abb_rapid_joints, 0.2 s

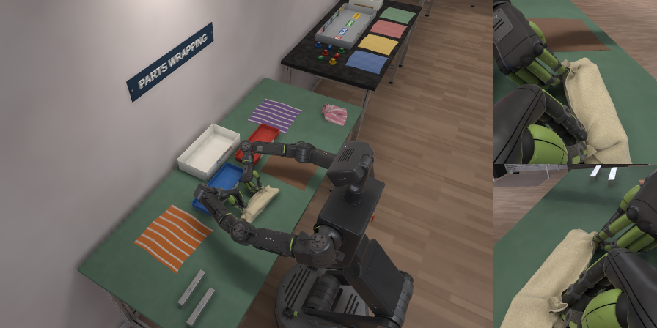R joints 70 17 -63 46 115 -104 -44, 467 -85 38, -68 0 -74, 0 100 0, 0, tips 14 38 123, 21 53 126, 4 52 125, -13 54 122, -29 56 110. L joints 72 9 -63 35 112 -106 -46, 480 55 39, -68 0 -73, 0 100 0, 0, tips 14 -39 124, 21 -54 126, 3 -55 126, -13 -56 122, -29 -56 110. Torso joints 342. Base. Camera -80 890 1407, 37 -58 -73, -85 -53 -1
T_ROB_R: MoveAbsJ [69.6,16.9,-63.1,46.0,114.6,-104.2,-43.5], vmax, fine, tool0;
T_ROB_R: g_MoveTo 0.0;
T_ROB_R: Set_thumb [14.3,38.3,123.4];
T_ROB_R: Set_index [21.3,52.9,125.9];
T_ROB_R: Set_middle [4.0,52.0,125.1];
T_ROB_R: Set_ring [-12.9,53.6,122.0];
T_ROB_R: Set_little [-29.4,56.4,110.1];
T_ROB_L: MoveAbsJ [72.0,9.2,-62.6,35.0,112.1,-105.5,-46.2], vmax, fine, tool0;
T_ROB_L: g_MoveTo 0.1;
T_ROB_L: Set_thumb [14.3,-39.5,123.8];
T_ROB_L: Set_index [21.1,-54.0,125.8];
T_ROB_L: Set_middle [3.3,-55.2,126.0];
T_ROB_L: Set_ring [-13.4,-55.8,122.4];
T_ROB_L: Set_little [-28.8,-55.7,110.4];
Set_torso [342.3];
Set_base [0.0,0.0,0.0];

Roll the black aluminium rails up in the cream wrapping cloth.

T_ROB_R: MoveAbsJ [69.6,17.2,-63.0,46.0,114.5,-104.5,-43.7], vmax, fine, tool0;
T_ROB_R: g_MoveTo 37.1;
T_ROB_R: Set_thumb [14.8,19.6,124.7];
T_ROB_R: Set_index [20.9,73.5,125.4];
T_ROB_R: Set_middle [4.0,72.4,125.6];
T_ROB_R: Set_ring [-12.5,71.7,121.7];
T_ROB_R: Set_little [-28.1,73.4,110.3];
T_ROB_L: MoveAbsJ [72.3,8.8,-62.6,33.6,112.1,-106.3,-46.7], vmax, fine, tool0;
T_ROB_L: g_MoveTo 37.0;
T_ROB_L: Set_thumb [14.8,-19.4,124.4];
T_ROB_L: Set_index [21.1,-73.2,125.4];
T_ROB_L: Set_middle [4.4,-73.0,125.0];
T_ROB_L: Set_ring [-12.4,-69.8,121.5];
T_ROB_L: Set_little [-28.3,-71.4,110.0];
Set_base [0.1,0.0,0.0];
